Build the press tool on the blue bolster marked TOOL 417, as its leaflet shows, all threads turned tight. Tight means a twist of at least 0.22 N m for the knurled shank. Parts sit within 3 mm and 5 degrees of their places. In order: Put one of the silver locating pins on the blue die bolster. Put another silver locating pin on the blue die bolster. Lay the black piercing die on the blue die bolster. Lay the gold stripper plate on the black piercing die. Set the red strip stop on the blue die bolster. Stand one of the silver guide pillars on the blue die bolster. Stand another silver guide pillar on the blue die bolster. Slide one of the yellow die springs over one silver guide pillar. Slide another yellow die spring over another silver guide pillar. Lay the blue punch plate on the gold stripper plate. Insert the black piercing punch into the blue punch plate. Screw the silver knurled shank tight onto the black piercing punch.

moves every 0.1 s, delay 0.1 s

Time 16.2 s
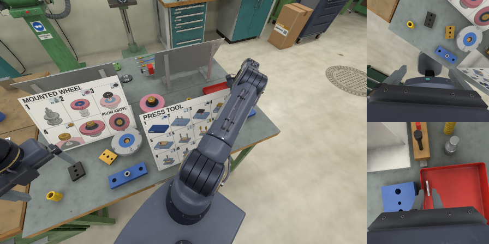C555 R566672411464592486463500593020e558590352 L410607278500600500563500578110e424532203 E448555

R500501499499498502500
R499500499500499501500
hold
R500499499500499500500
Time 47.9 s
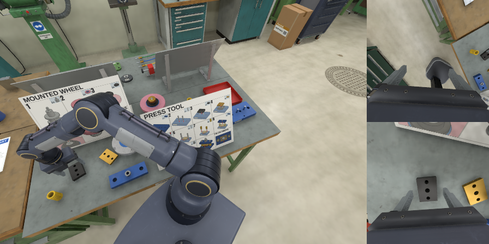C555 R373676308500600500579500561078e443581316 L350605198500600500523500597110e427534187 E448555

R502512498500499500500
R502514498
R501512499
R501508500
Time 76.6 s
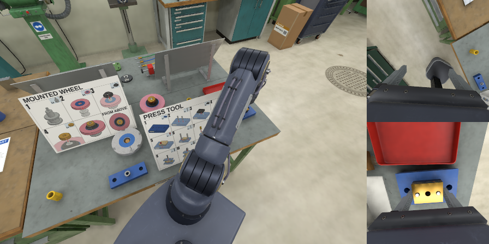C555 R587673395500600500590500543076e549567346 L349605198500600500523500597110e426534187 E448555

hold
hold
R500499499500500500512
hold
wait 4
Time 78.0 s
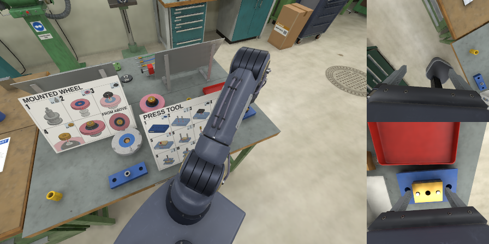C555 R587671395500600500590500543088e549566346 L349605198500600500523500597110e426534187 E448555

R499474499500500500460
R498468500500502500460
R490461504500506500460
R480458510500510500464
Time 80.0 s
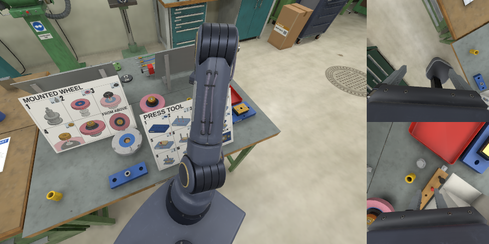C555 R522656398501600500585499447032e519547338 L350605198500600500523500597110e426534187 E448555

R500524483500504501500
R502516489500502500500
R502510493
R501506496500501500500
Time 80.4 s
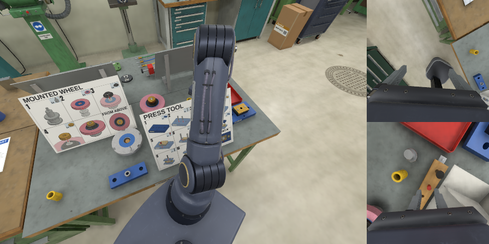C555 R522665393500600500582500442032e519549340 L350605198500600500523500597110e426534187 E448555

hold
R501501499
hold
hold
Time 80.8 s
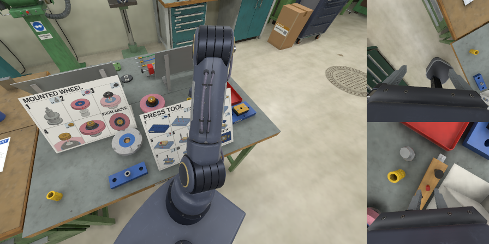C555 R523667392500600500581500441032e519549340 L350605198500600500523500597110e426534187 E448555

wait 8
R501503499
R501508499
R500513499
R500516499
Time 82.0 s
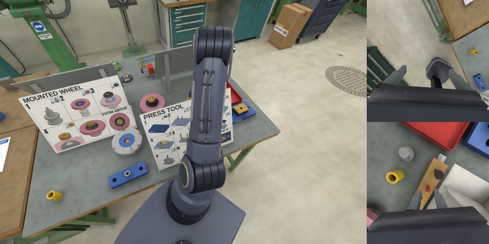C555 R523669392500600500581500441032e519550341 L350605198500600500523500597110e426534187 E448555

R500514499
R500508500
R501503500
R501501499
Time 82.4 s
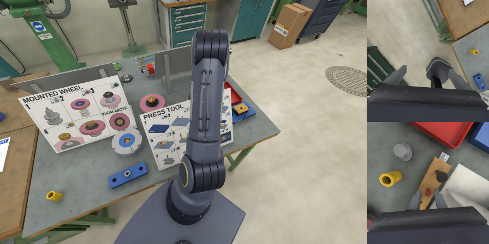C555 R522674392500600500581500442032e518553345 L350605198500600500523500597110e426534187 E448555

hold
R500499499500500500468
hold
hold
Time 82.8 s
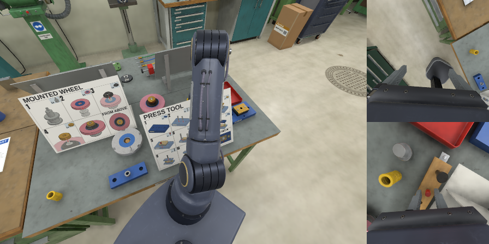C555 R522675392500600500581500442032e518553345 L350605198500600500523500597110e426534187 E448555

hold
hold
hold
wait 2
R501495499
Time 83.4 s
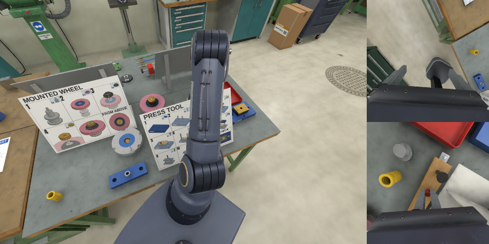C555 R522675392500600500581500442013e518553345 L350605198500600500523500597110e426534187 E448555

R501489499
R500481499
R500475500
R502470505500499500500
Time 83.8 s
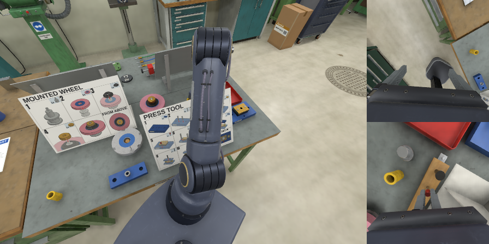C555 R522667392500600500581500442013e519550341 L350605198500600500523500597110e426534187 E448555

R505467513500498500500
R512469525500494500500
R521472534500490500500
R532475531500487500500
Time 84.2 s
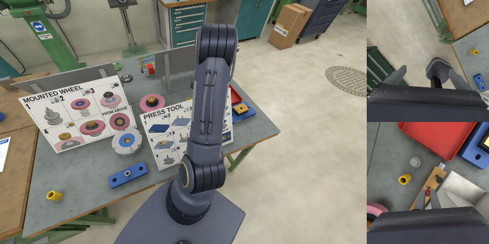C555 R526656400500600500585500447013e520548339 L349605198500600500523500597110e426534187 E448555

R540477523500485500500
R546478510500483500500
R548479498500482500500
R549480487501482500500
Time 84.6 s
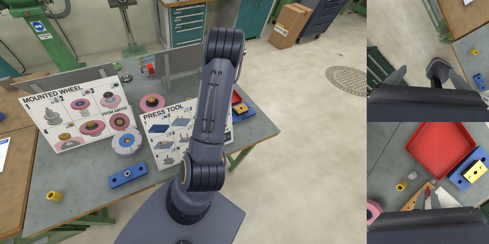C555 R543646407500600499595500468013e526551341 L350605198500600500523500597110e426534187 E448555

R548482480500483500500
R546486475500483500500
R544490472500483500500
R543496469500483500500
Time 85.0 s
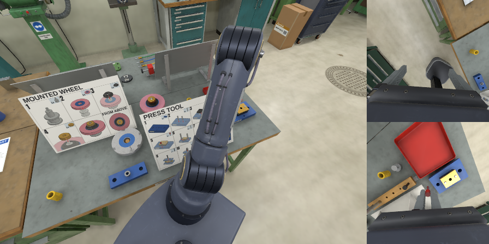C555 R564639399500600500600500494013e533548335 L349605198500600500523500597110e426534187 E448555

R543502467500482500500
R540513470500482500500
R537524475500482499500
R529536484500483499500
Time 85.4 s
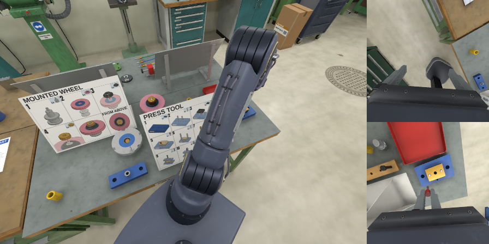C555 R581643386500600500598500520013e539546331 L349605198500600500523500597110e426534187 E448555

R522543493500485500500
R514542501500489500500
R508537505500492499500
R504528506500495499500
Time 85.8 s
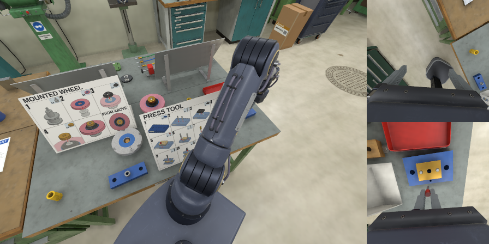C555 R590660384500600499592500539013e545554337 L349605198500600500523500597110e426534187 E448555

R503517505501497500500
R503509502
R502505500
R501502500
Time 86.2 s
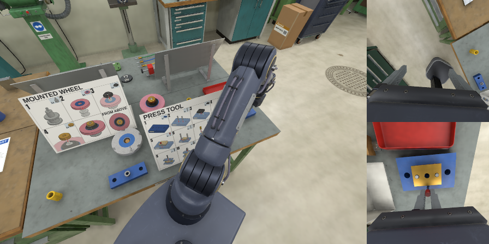C555 R591668386500600500590500543013e549561341 L349605198500600500523500597110e426534187 E448555

hold
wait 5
R501500499
R501502498500500501500
R500503498
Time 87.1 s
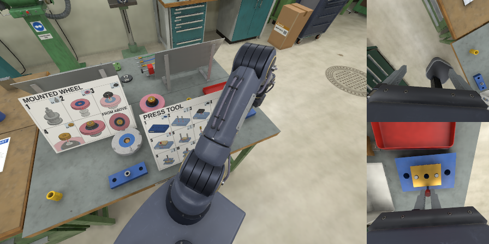C555 R591668386500600500590500543013e549561342 L349605198500600500523500597110e426534187 E448555

R500504499
R500504499
R500504499
R500504499
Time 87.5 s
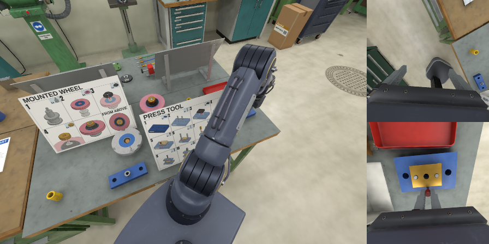C555 R591670386499600500590501543013e550562342 L349605198500600500523500597110e426534187 E448555

R500504499
R500504500
R500504499
R500504499
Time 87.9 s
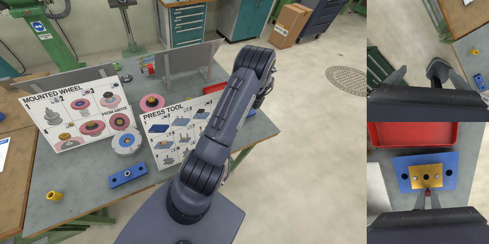C555 R591672386499600500590501543013e550563343 L349605198500600500523500597110e426534187 E448555

R500504499
R500504499
R500504499
R500503499
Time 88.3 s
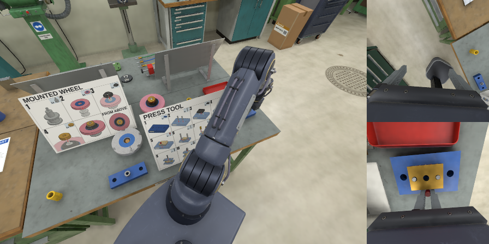C555 R591675386499600500590501543013e551565344 L349605198500600500523500597110e426534187 E448555

hold
hold
R500499499
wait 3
R500500500500500500513
hold
hold
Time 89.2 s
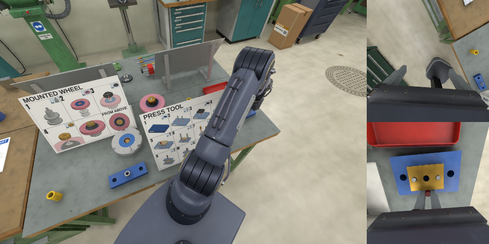C555 R591675386499600500590501543013e551565344 L349605198500600500523500597110e426534187 E448555

hold
hold
R501499499
hold
hold
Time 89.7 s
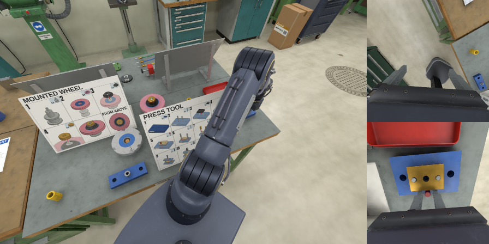C555 R591675386499600500590501543026e551565344 L349605198500600500523500597110e426534187 E448555

R500496499
R500491499
R500486499
R500483501500500500512
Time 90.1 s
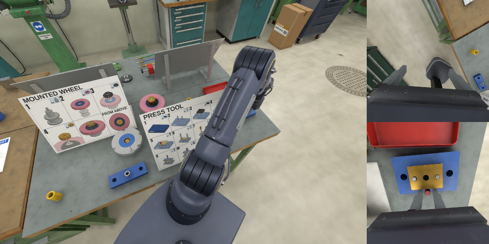C555 R591672386499600500590501543026e550563343 L349605198500600500523500597110e426534187 E448555

R496480508500497500500
R490478518500494500500
R480480529500490500500
R471483535500487500500
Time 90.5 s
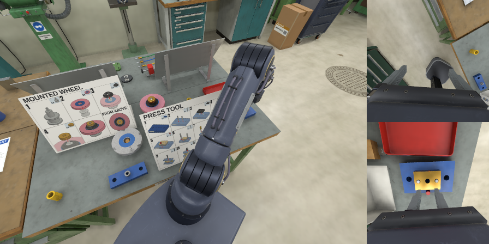C555 R588664392500600500588500548038e548561342 L349605198500600500523500597110e426534187 E448555

R461486534500484500500
R456487529500483500500
R452487522500482500500
R449488515500482500500
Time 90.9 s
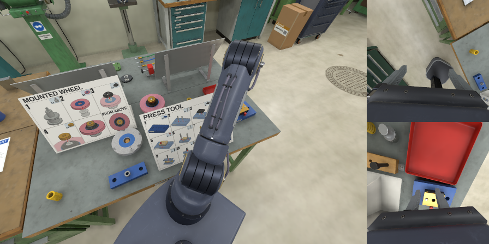C555 R571658406500600500574501568038e542561345 L349605198500600500523500597110e426534187 E448555

R446488507500482500500
R446488501500483500500
R447489495500484500500
R447490491500485500500
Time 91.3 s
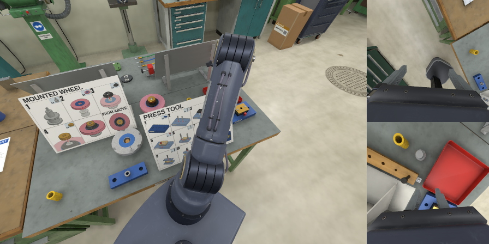C555 R548653409500600499553500585038e534556344 L349605198500600500523500597110e426534187 E448555

R447490486500486501500
R447490482500486501500
R449491480500487500500
R450492478500488500500
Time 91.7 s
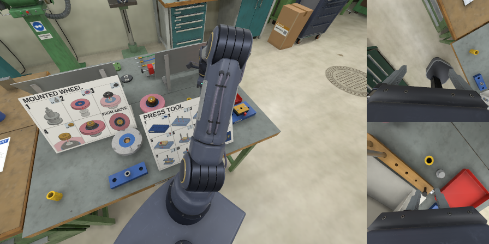C555 R523649402500600500532500595038e527547337 L350605198500600500523500597110e426534187 E448555

R450492475500488500500
R452493473500488500500
R453494471500489501500
R454496470500490501500
